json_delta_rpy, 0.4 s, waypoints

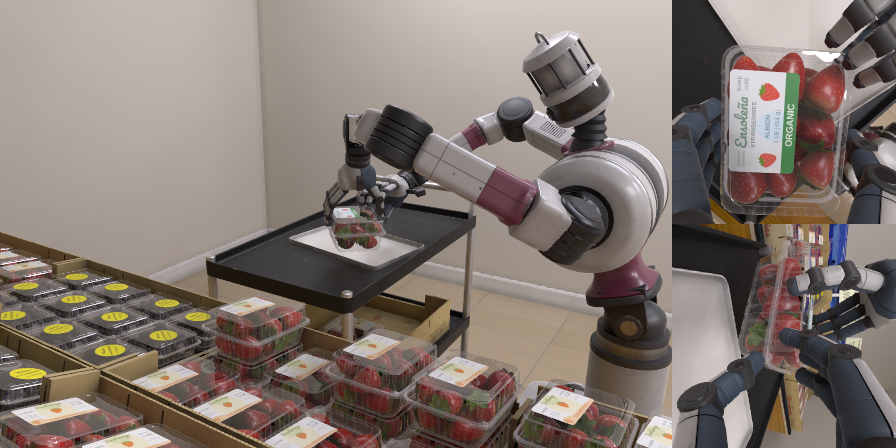R 688 -4 977, 6 97 -25, 3 25 97, 33, tips 0 -28 145, 23 5 146, 0 22 147, -23 18 146. L 679 99 991, 20 -20 -96, -75 -66 -1, 114, tips 0 67 146, 23 -65 147, 0 -65 147, -23 -66 147. Camera -101 1340 1436, 53 -79 -30, -83 -56 -1

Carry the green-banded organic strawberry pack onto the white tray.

{"right": {"position": {"x": 26.4, "y": -85.9, "z": -20.5}, "rotation": {"roll": -1.4, "pitch": -0.3, "yaw": 2.7}, "grip": 0.14, "thumb": {"thumb_x": 0.0, "thumb_y": 4.0, "thumb_z": -0.7}, "index": {"index_x": 0.0, "index_y": 0.3, "index_z": 0.0}, "middle": {"middle_x": 0.0, "middle_y": -3.2, "middle_z": -0.3}, "ring": {"ring_x": 0.0, "ring_y": -2.0, "ring_z": -0.7}}, "left": {"position": {"x": 20.9, "y": -86.7, "z": -21.0}, "rotation": {"roll": -1.4, "pitch": -0.7, "yaw": 2.4}, "grip": 0.79, "thumb": {"thumb_x": 0.0, "thumb_y": -26.7, "thumb_z": 2.8}, "index": {"index_x": 0.0, "index_y": 14.7, "index_z": 2.7}, "middle": {"middle_x": 0.0, "middle_y": 15.5, "middle_z": 2.3}, "ring": {"ring_x": 0.0, "ring_y": 13.2, "ring_z": 2.2}}}
